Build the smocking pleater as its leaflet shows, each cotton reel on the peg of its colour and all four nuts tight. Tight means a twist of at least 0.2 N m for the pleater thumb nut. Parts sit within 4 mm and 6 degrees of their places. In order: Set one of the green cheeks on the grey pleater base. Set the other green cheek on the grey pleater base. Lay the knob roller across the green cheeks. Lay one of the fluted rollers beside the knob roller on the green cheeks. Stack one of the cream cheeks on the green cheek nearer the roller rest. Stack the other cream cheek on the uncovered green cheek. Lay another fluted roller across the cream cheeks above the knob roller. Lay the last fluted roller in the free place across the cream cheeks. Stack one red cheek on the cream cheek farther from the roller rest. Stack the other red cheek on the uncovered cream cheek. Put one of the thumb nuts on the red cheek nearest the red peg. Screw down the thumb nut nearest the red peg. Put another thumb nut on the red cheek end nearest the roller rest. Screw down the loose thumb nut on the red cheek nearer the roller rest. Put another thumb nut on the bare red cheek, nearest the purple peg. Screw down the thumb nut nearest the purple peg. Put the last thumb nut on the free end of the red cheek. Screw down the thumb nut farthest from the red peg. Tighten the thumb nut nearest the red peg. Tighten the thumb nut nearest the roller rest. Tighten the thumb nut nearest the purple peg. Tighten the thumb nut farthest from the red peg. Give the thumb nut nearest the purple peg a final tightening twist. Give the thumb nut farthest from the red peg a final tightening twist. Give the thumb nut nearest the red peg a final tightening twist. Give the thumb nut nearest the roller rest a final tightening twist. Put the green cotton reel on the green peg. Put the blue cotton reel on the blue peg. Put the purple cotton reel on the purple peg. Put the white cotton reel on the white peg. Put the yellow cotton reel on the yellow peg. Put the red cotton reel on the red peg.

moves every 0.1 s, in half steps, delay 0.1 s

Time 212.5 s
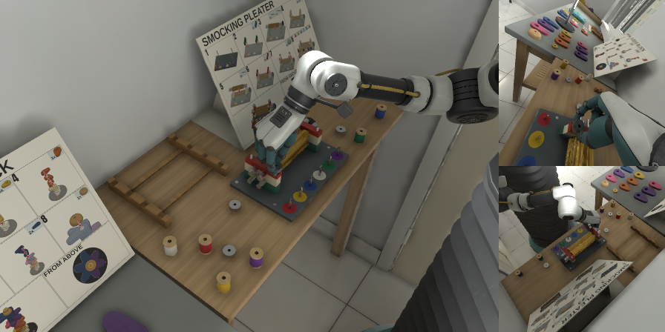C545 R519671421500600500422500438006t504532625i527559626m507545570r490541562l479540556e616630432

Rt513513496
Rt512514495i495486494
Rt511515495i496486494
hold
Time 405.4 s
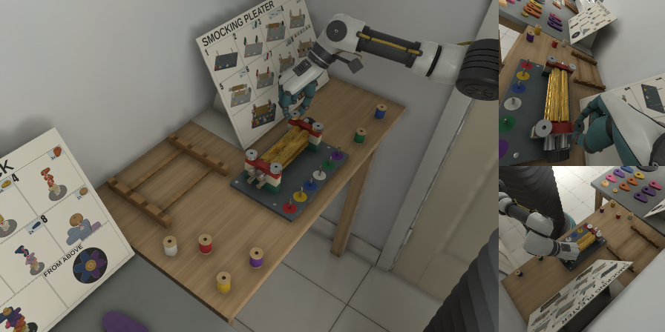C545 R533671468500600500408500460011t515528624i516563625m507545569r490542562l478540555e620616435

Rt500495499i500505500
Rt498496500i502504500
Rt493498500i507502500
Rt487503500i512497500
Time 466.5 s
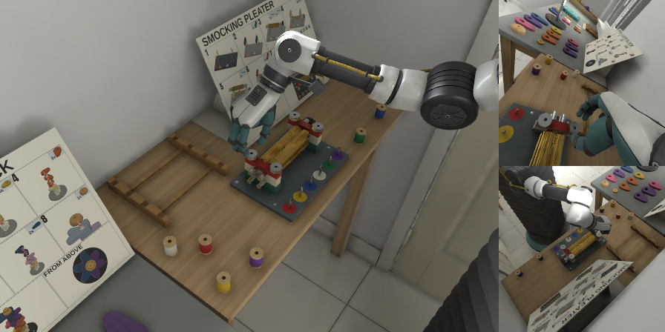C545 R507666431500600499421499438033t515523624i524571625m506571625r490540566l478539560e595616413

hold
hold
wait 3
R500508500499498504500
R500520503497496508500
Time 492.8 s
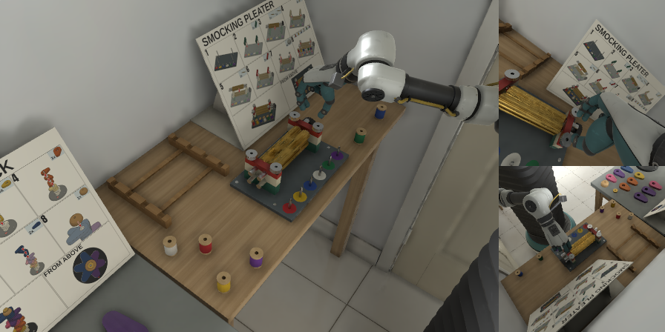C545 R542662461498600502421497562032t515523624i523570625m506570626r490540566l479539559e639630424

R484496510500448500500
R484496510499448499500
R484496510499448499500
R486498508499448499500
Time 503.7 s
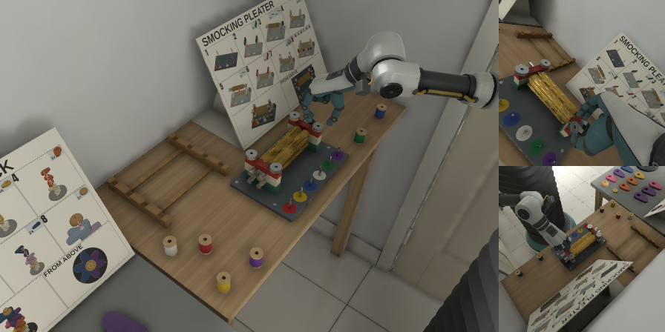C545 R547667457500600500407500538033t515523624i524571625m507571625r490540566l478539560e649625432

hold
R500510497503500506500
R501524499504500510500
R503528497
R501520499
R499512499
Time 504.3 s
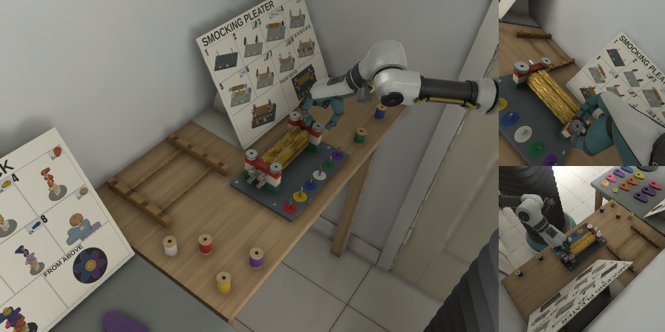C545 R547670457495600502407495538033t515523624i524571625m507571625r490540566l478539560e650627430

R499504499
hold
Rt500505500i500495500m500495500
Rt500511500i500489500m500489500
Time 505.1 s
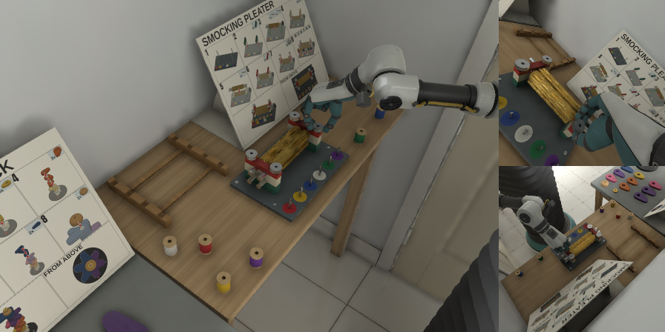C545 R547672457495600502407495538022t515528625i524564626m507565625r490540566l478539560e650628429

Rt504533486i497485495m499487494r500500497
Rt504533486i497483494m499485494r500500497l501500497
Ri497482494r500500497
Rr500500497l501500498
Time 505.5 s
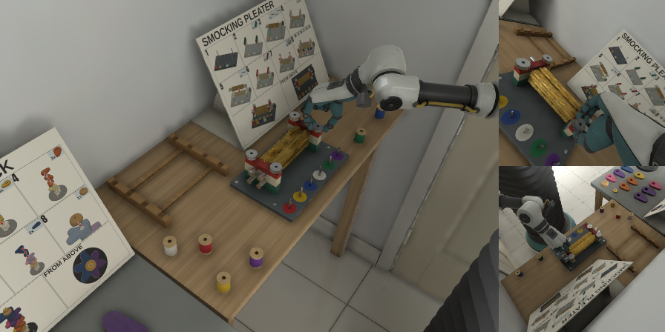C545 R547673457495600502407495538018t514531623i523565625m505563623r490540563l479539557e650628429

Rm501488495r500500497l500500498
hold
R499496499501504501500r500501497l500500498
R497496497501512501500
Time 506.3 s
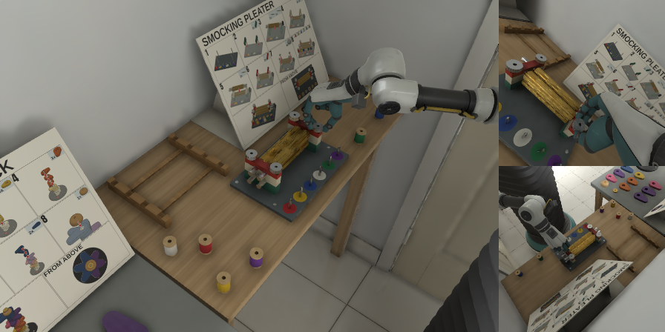C545 R547672457496600502412495547018t512531624i524564625m506563624r490541557l479539552e649630426

R497496497501524501500t508533486r500501499l500501499
R497496497500522500500
R497496497500518500500t511533485m499487494r500501499l500501499
hold
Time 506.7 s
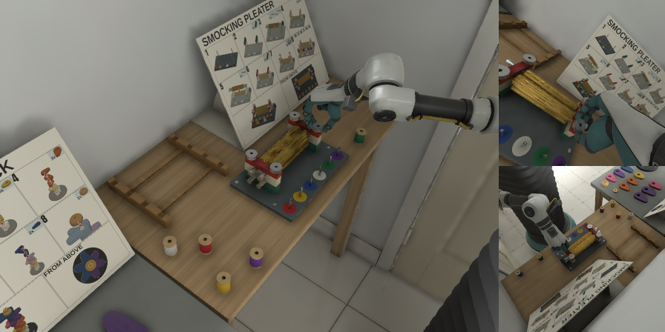C545 R547672457496600503420495560017t510531623i524563625m507564624r490542556l478541551e647633421

hold
R499496499500502500500
hold
hold
R499496499500508500500t511533485m499485494r500501500
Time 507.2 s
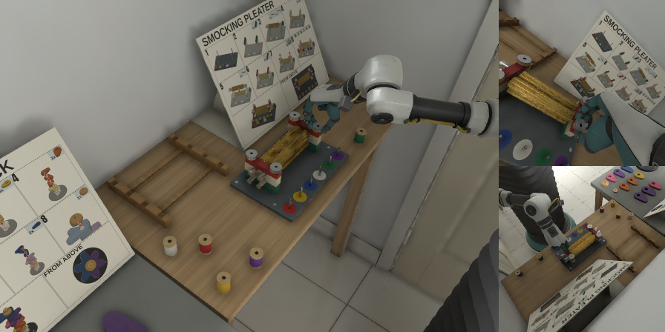C545 R547672457496600503423495564017t511531623i524562625m506564624r490542556l478541551e646633420

R499496499500516500500
R499496499501520499500
R497496500503520500500
R497496500501514501500
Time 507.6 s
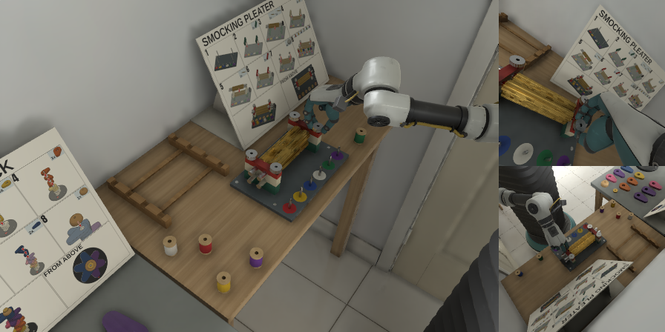C545 R547672457496600504430495571017t512531623i524562625m505564625r490543556l478541551e644635418

hold
R500496500500502500500t513533485
hold
hold
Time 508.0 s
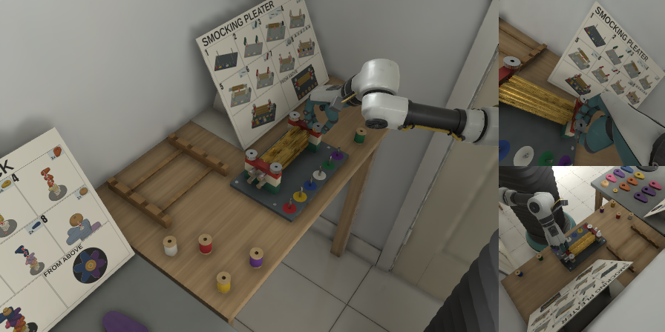C545 R547672457496600504433494574017t511531623i524562625m505564625r490543556l478541551e643635416

R497496500500508500500
R497496500500512500500
R497496500500516500500
R497496500500516500500
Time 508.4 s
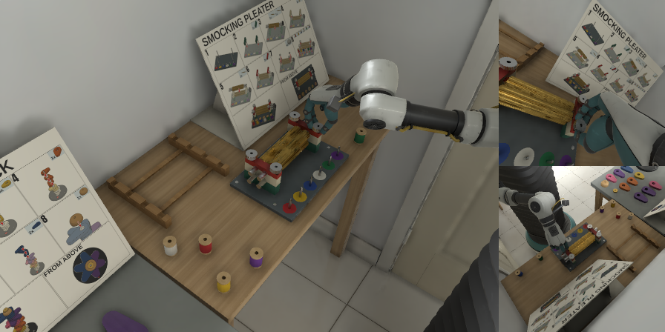C545 R547672457497600504436495577017t512531623i524562625m505564625r490543556l478541551e642636415

hold
hold
R500496500
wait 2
R500496500501510501500t513533485m500485493
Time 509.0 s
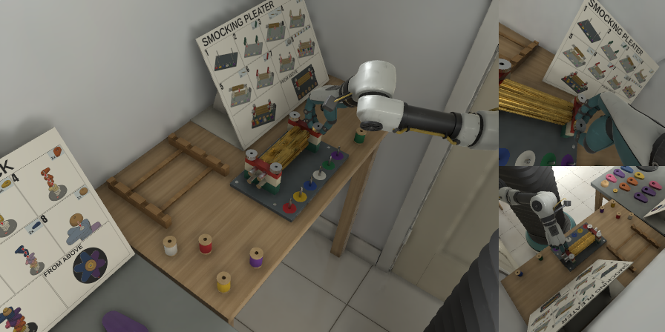C545 R547672457497600504440495580017t512531623i524562625m505564625r490543556l478541551e640636414

R499496501501516501500
R497496500501514499500
R499496499501508499500
hold
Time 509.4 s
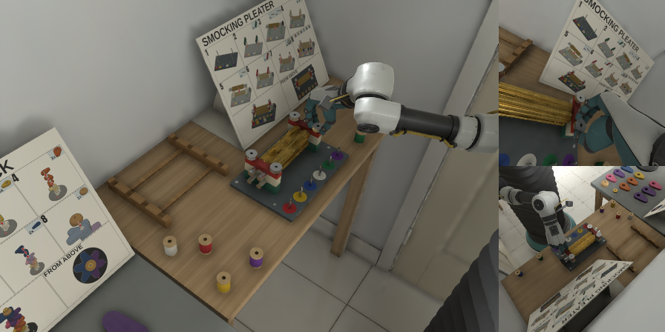C545 R546672457497600504446495584017t513531624i524562625m505564625r490543556l478541551e638637412

R500496500
hold
R500496500500504500500
R499496501500510500500
R499496501500512500500
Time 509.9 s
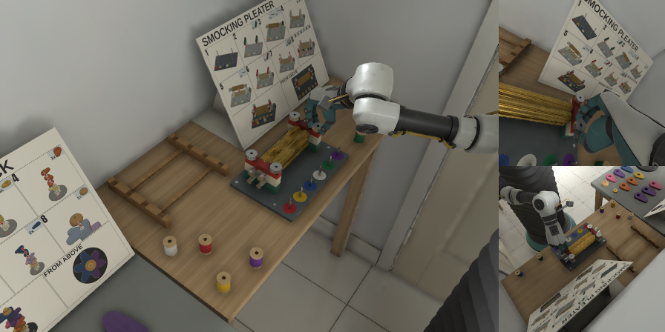C545 R546672457497600505447495585017t513531624i524562625m505564625r490543556l478541551e638637412

hold
R500496500
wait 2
Rt507518494i498492497m501492496
Rt499500500i500499500m500499500
Rt500498500i500502500m500502500
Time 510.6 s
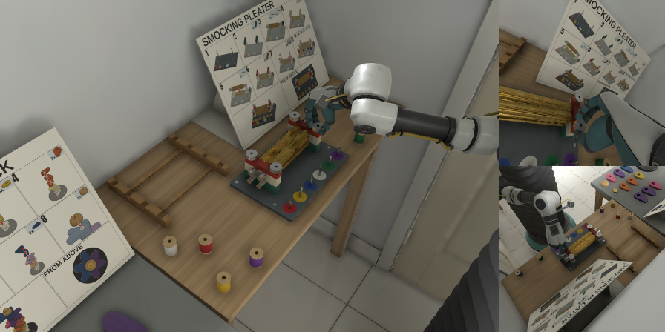C545 R546672457498600504450495587018t513530624i524562625m505564625r490543556l478541551e637637411

Rt501497500i500504500m499504500
Rt502493500i500508500m500508500r500499502l500499501
Rt503493500i500508500m501505500r500500504l501498505
Rt502495500i500505500r500499504
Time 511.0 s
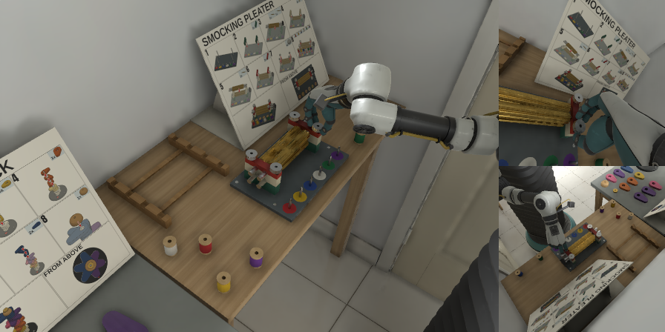C545 R546672457498600505451495587027t513525624i524566625m505569625r490543556l478541551e637637411

Rt501499500r500498506
Ri500500501m500500501r500498505l500500502
Rt500501501r500499504l500500502
hold
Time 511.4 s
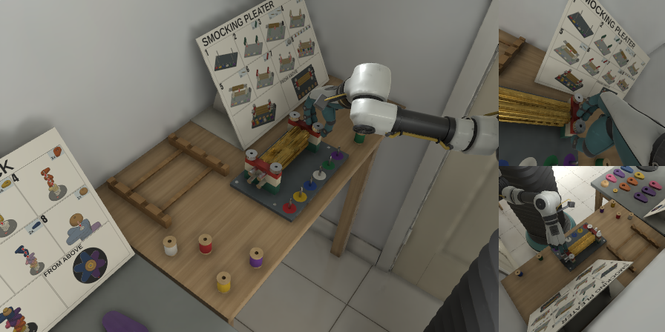C545 R546672457498600505451495587035t515521624i524571625m506571625r490541563l479539556e637637411

Rt500501500r500500502l500500502
hold
R500494497l500500502
R500478497
R499460499500498500500
R494454503500486500500
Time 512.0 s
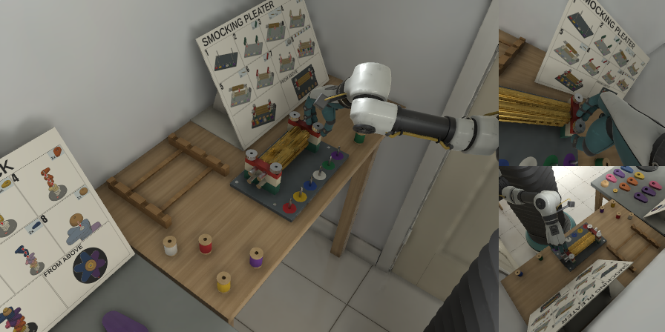C545 R546671457498600505451495587034t515522624i524571626m506572626r490540566l478539559e637637411

R491462506500470500500
R489474511499458499500
R487482513499452499500
R486486511499450499500
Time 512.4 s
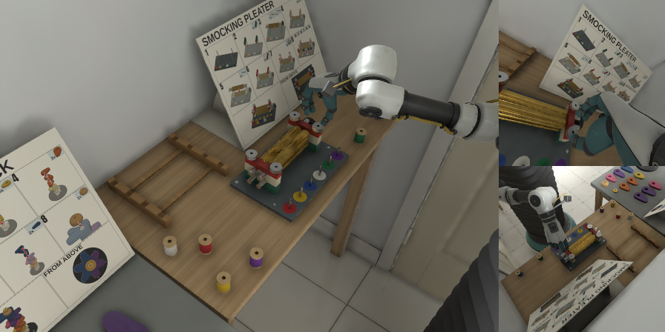C545 R545664458497600504437495577034t515522624i524571626m506571626r490540566l478539559e638634418

R484490510500448500500
R483492511499448499500
R484494513499448499500
R483494511499448499500
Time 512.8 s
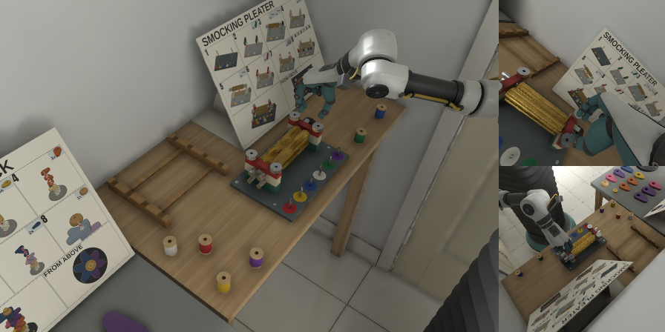C545 R542663461498600502414497551034t515522624i524571626m506571626r490540566l478539559e641628428

R484496510499448499500
R484496510499448499500
R486498511500448500500
R483500511500448500500
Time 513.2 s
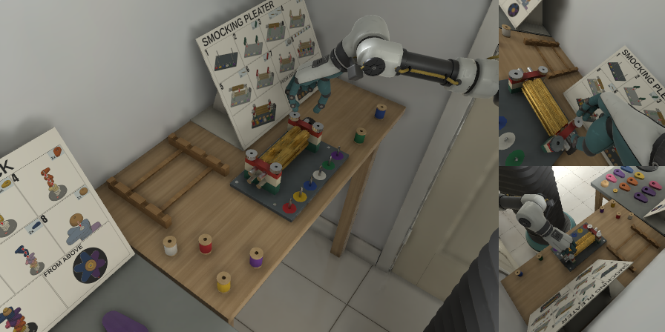C545 R538663463499600501401499517034t515522624i524571626m506571626r490540566l478539559e639622436

R483500511499450499500
R484502510500450497500
R487504510501454499500
R489506506500460500500
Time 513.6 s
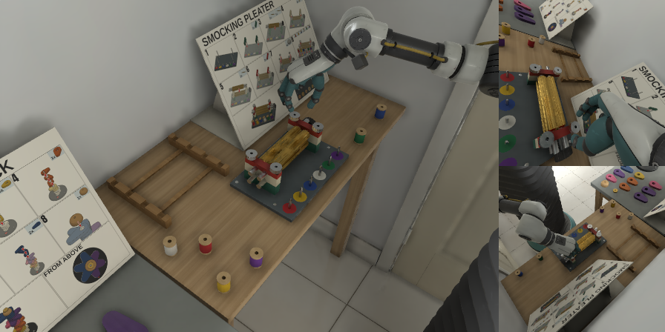C545 R535663466499600500402500483034t515522624i524571626m506572626r490540566l478539559e631617438

R491506503500470500500
R497508500500482500500
R500510500501492499500
hold
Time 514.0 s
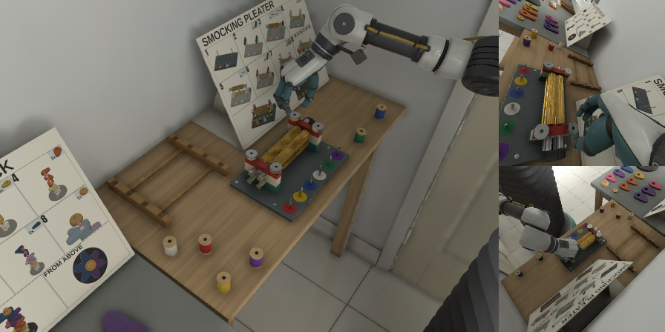C545 R533665467500600500408500462034t515522624i524571626m506571626r490540566l478539559e623615438

hold
hold
hold
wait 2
R504510499499500507500
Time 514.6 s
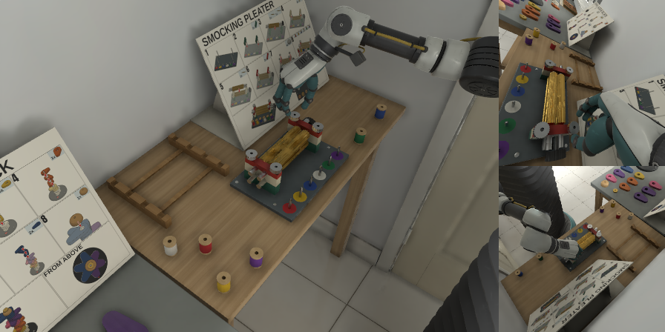C545 R533667467500600500408500461034t515522624i524571626m506571626r490540566l478539559e622615437

R503522500496500510500
R504528499497500508500
R500520497499500504500
hold
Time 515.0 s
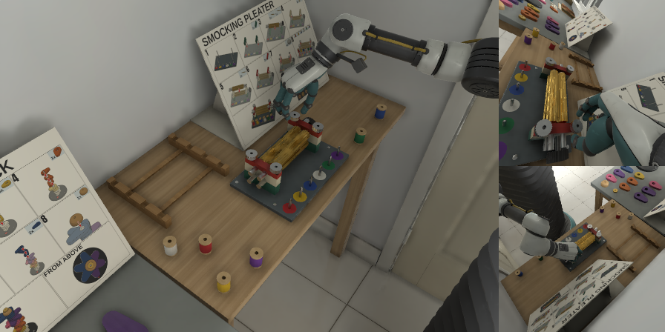C545 R533671468495600498408495461034t515522624i524571626m506571626r490540566l478539559e623616437

R500500497
hold
Rt500511500i500488500m501487500
hold
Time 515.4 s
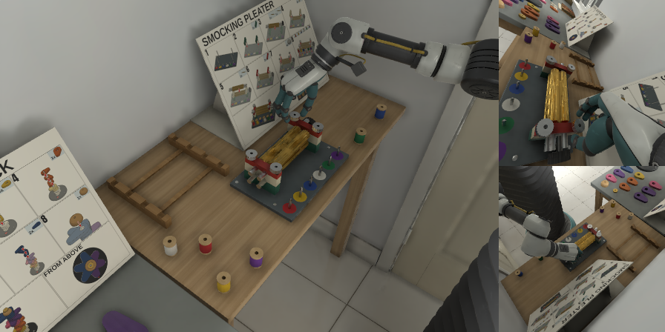C545 R533672468495600498408495461033t515523624i524571626m506571626r490540566l478539559e623616436

Rt500510500i500493499m500494499
Rt501506498i499495498m499496498
Rt502520493i498489496m499490495r500500497l501500498
Rt504531487i497483494m499485493
Rt505535485i496481493m499483492r500500497l501501497
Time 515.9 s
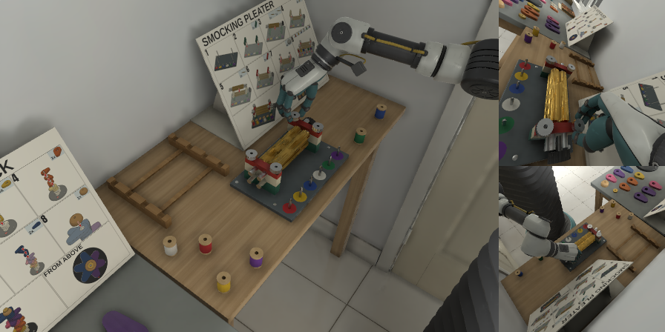C545 R533672468495600498408495461019t515528624i524563626m506562626r490540566l478539559e623616436

Rt505535484i496479492r500500497
Rr500500497l501500498
Rr500500497l500500498
Rt506533485r500500497l500500498
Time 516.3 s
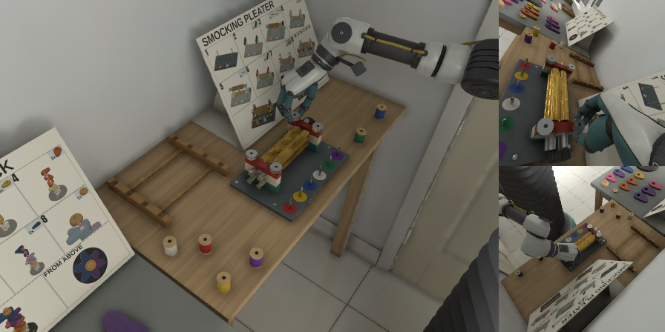C545 R533672468495600498408495461016t514530624i525563626m505560625r490540562l479540556e623616436

Rt505531487i496480493m501487494l500500498
R501494496500508500500t505529488i496481493r500501497l500501498
R503494494500516500500t505528489m501488495l500501498
R503496494500522500500t505527490i496483494m500489495l500501498
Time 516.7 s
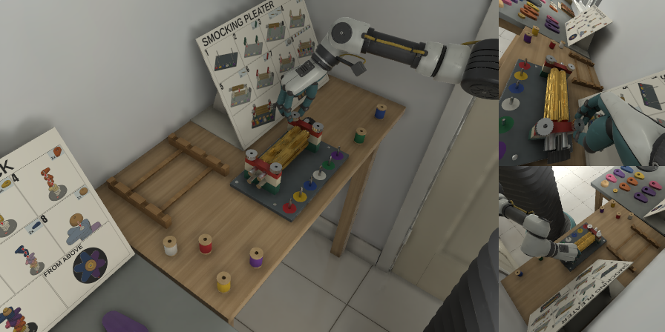C545 R533672468495600498407495462017t514530624i525563626m506560625r491541558l479540553e623616436

R503496494500524500500t505525490r499501499
R503496494500524500500t506524491i497484494m499489495l500501499
R503496494500524500500t507524492i498485495r499501499
R501496496500524500500t508525491m500489495r500501499
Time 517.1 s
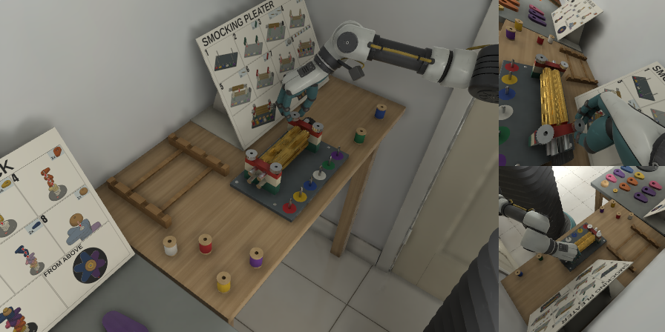C545 R533672468495600499403495477017t511530624i524562626m506561625r490542557l478541551e627619436

R501494496501522501500t509526491i497485495m500488495r500501499
R501496496501514501500
hold
R503496497500502500500t509525491
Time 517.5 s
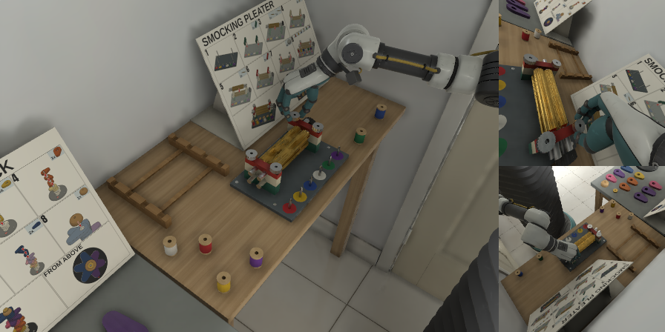C545 R533672467494600500401495490017t511529624i525561626m506562626r490543556l478542551e631621435

hold
hold
R501496499500508500500
R503496497500516500500t509526491m500487494
R501496496500520500500
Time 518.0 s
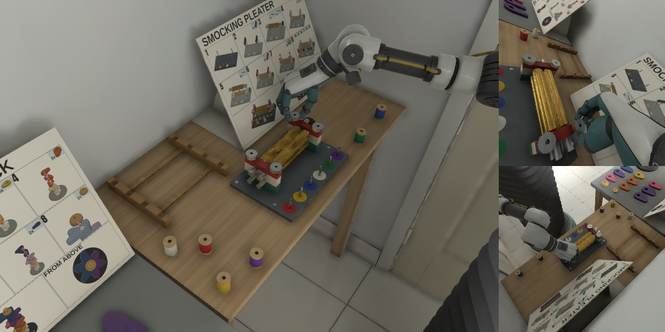C545 R533672467495600500400495492017t513529624i525561626m506562626r490543556l478542551e631621435

R501496496500520500500
R500496497500514500500
hold
R501496499
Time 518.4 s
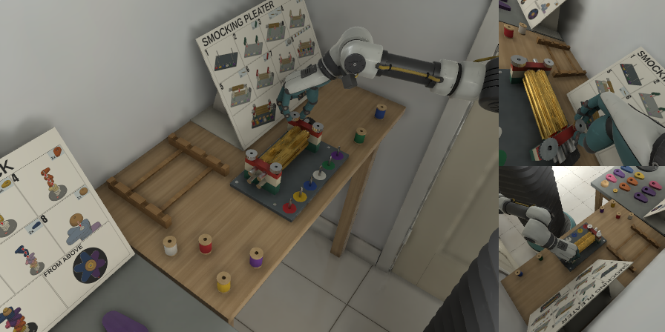C545 R533672467495600500400495504017t512529624i525561626m507563626r490543556l478542551e632623433

Rt511526491
hold
R501496499500504500500
R501496499500510500500
R500496497500516500500
R500496497500516500500
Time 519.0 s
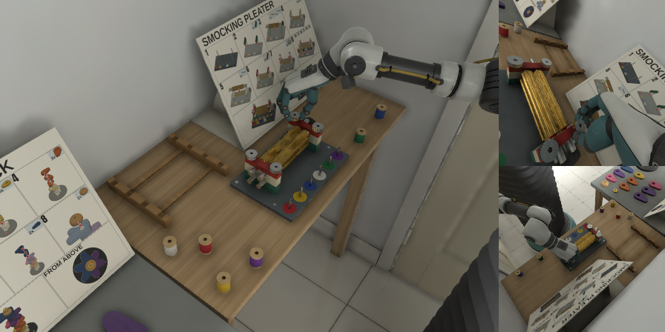C545 R533672467495600501400495508018t513529624i525561626m507563626r490543556l478542551e632623433

R500496497500514500500
hold
hold
hold
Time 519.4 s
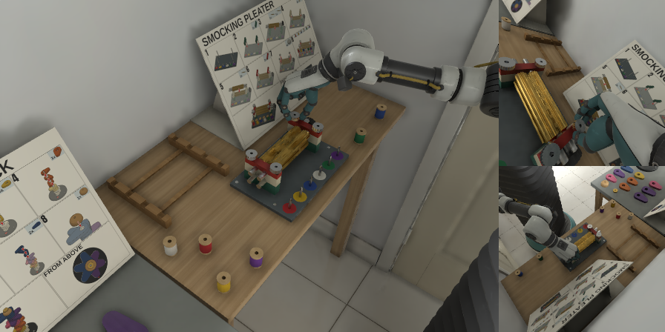C545 R533672467495600501401495515018t514529624i525561626m507563626r490543556l478542551e633624431

R503496497500506500500
R503496497500512500500
R500496497500516500500t511526491
R500496497500516500500
hold
